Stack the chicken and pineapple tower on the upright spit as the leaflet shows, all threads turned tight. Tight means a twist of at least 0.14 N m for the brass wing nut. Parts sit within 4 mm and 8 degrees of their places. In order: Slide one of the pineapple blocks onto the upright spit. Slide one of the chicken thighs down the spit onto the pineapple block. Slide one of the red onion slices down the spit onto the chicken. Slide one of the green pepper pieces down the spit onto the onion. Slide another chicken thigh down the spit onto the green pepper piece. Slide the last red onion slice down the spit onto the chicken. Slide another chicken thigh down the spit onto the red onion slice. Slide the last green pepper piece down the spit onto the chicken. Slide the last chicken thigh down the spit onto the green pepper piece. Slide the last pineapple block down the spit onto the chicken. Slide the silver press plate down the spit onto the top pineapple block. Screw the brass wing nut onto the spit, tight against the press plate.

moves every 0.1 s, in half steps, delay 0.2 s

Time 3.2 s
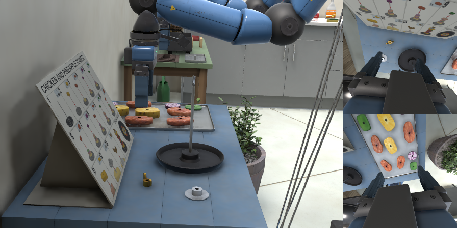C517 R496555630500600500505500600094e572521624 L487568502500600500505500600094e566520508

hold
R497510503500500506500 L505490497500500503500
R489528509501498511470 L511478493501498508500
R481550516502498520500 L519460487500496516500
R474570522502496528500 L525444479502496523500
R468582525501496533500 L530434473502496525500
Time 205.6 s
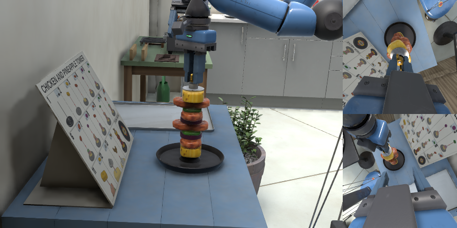C517 R511536560485583446404500526069e588525603 L517561526500600500560499420018e594517514

L500498500500558500500
hold
hold
L500500500500500500500
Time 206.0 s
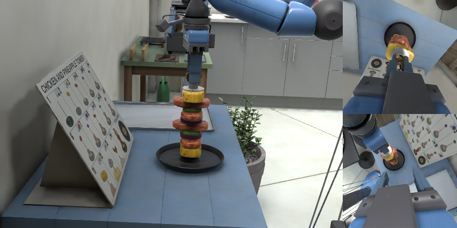C517 R510536560485583446404500526069e588525603 L517560526500600499509499400029e594517514

hold
L501500498500492500500
L501500498500458500500
L500500500500420500500
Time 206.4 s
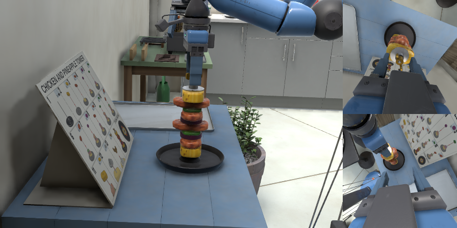C517 R510536560485583446404500526069e588525603 L517560526500600499510499400058e594517514

L500500500500402500500
L502498501500398500500
L502498501500398500500
L500500500500400500500
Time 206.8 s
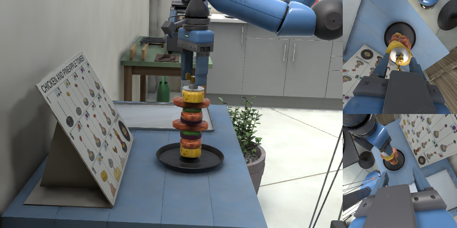C517 R510536560485583446404500526069e589525603 L517561526500600500564499423058e594517514

L500500500500400500500
L500498500500398500500
L500498500500398500500
L500500500500398500500
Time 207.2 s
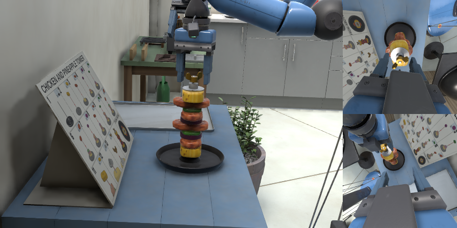C517 R510536560485583446404500526069e589525603 L517561526500600500599500489058e594517514

L500500500500398500500
L503500500500400500500
L503498500500400500500
L500498500500398500500
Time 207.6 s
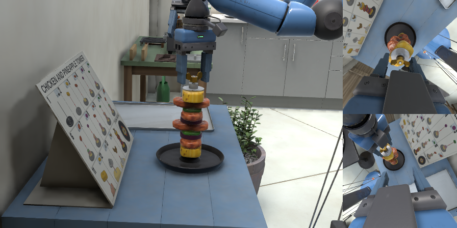C517 R510536560485583446404500526069e589525603 L516561526500600500579500561058e594517514

L500500500498398499500
L500500500498400499500
L500500500500400500500
L500498500500400500500
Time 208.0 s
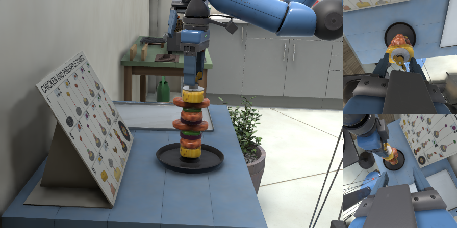C517 R511536560485583446404500526069e589525603 L517561526501600500514500599058e594517514

L500498500500398500500
L500498500499398502500
L502500501499398502500
L502500501500398500500
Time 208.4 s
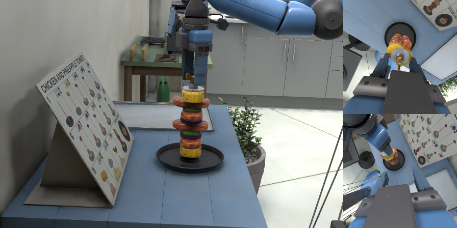C517 R510536560485583446404500526069e589525603 L516560526501600500442501581058e594517514

L501500498500398500500
L501500498500400500500
L500500500500400500500
L500498500500398500500
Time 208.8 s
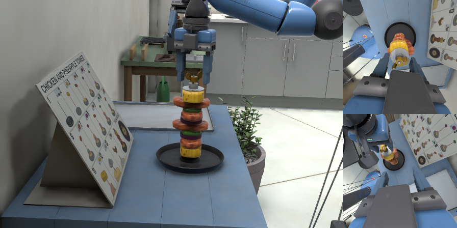C517 R510536560485583446404500526069e589525603 L517561526501600500402501518058e594517514

L500498500499398502500
L500500500499400502500
L502500501500398500500
L502500501500406500500
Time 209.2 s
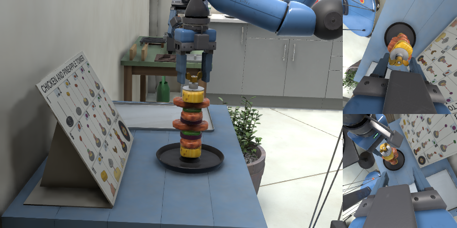C517 R510536560485583446404500526069e589525603 L517560526500600500417500445058e594517514

L500498500500442500500
L500498500500480500500
hold
L501500498500500500460
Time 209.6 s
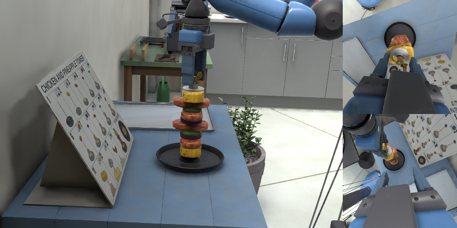C517 R510536560485583446404500526069e589525603 L517560526501600500458500409058e594517514

L501500498500500500460
L500500500500500500460
hold
L502498501500500500461
hold
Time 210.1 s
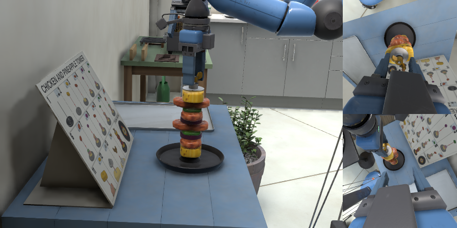C517 R511536560485583446404500526069e589525603 L517561526501600500458500409041e594517514

hold
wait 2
L498500499500500500495
hold
hold
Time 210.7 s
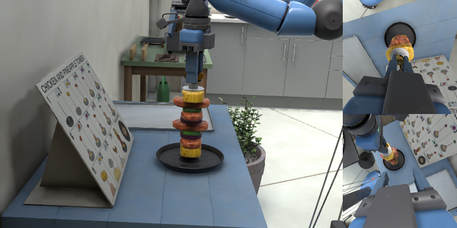C517 R511536560485583446404500526069e589525603 L517560526501600500458500409018e594517514

L498500499500542500500
L498500499500586500500
L498500499502602501500
L498500499502602501500
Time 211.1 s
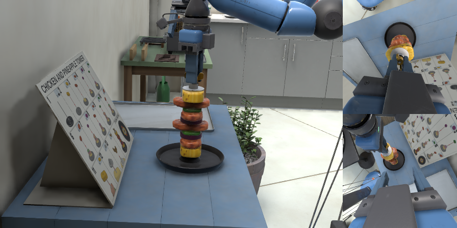C517 R511536560485583446404500526069e589525603 L517560526501600500440500420018e594517514

L498500499500602500500
L498500499500602500500
L498500499500602500500
L498500499500604500500
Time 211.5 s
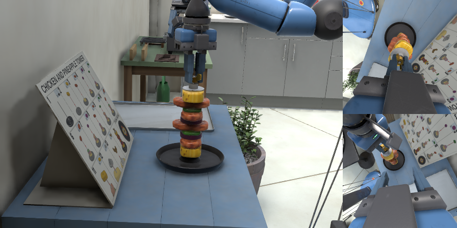C517 R511536560485583446404500526069e589525603 L517560526501600500401501484018e594517514

L498500499500602500500
L498500499500602500500
L498500499500602500500
L498500499500604500500
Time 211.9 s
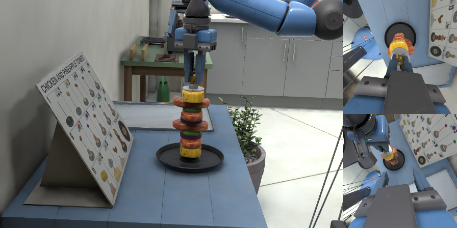C517 R511536560485583446404500526069e589525603 L517560526500600500418501557018e594517514

L498500499500604500500
L498500499500602500500
L498500499501602498500
L498500499501602498500
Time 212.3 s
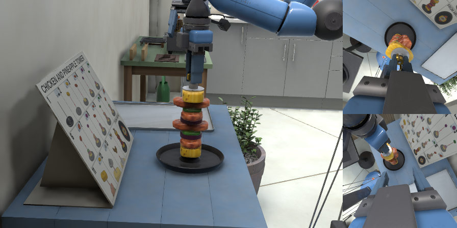C517 R511536560485583446404500526069e589525603 L517560526500600499481501598018e594517514

L498500499500604500500
L498500499500604500500
L498500499500602500500
L498500499500602500500
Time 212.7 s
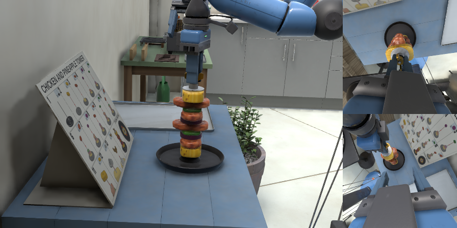C517 R511536560485583446404500526069e589525603 L517561526500600500555500584018e594517514

L498500499500602500500
L498500499500602500500
L498500499501602498500
L498500499501604498500
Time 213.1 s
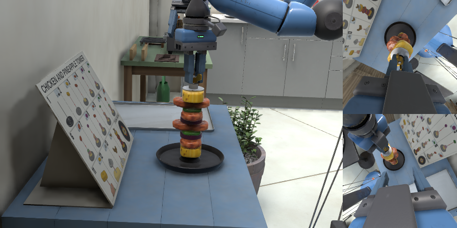C517 R511536560485583446404500526069e589525603 L517561526500600499597500523018e594517514

L498500499500602500500
L498500499500602500500
L498500499500602500500
L498500499500604500500
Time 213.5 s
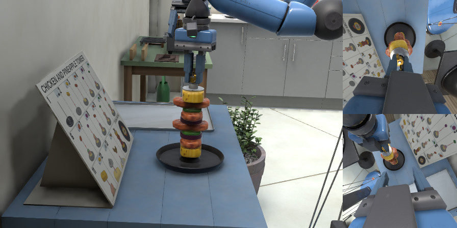C517 R511536560485583446404500526069e589525603 L517561526500600500586499449018e594517514

L498500499500604500500
L498500499500594500540
L498500499500560500500
hold
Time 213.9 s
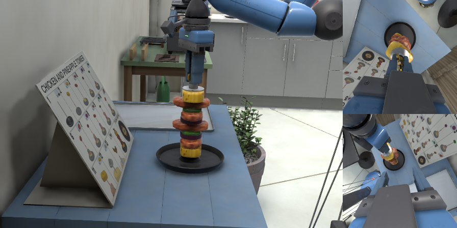C517 R511536560485583446404500526069e589525603 L517561526500600499526499404018e594517514

hold
hold
hold
hold
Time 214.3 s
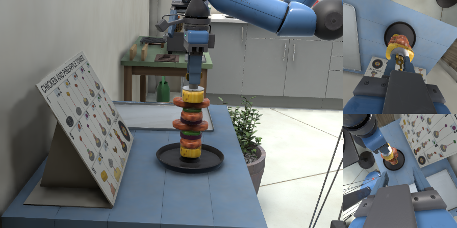C517 R511536560485583446404500526069e588525603 L516561526500600499509499400039e594517514

hold
L502500501500494500500
L502500501500458500500
L502500501500420500500
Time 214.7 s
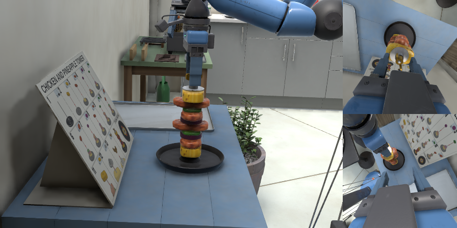C517 R510536560485583446404500526069e588525603 L516561526500600499510499400058e594517514

L501498498500402500500
L501498498500400500500
L500500500500398500500
L500500500500398500500
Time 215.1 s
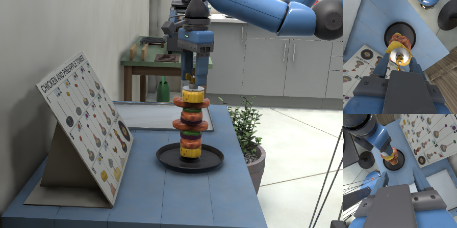C517 R510536560485583446404500526069e588525603 L517561526500600500564499423058e594517514

L500498500500400500500
L500498500500400500500
L500500500500398500500
L502500501500398500500
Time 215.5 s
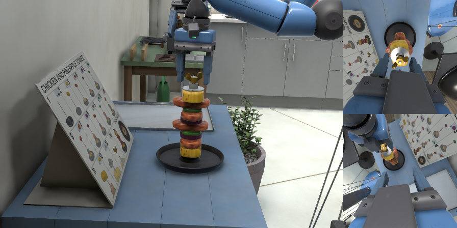C517 R511536560485583446404500526069e589525603 L517561526501600500599499489058e594517514

L502500501500400500500
L500500500500400500500
L501500498500398500500
L501498498500398500500
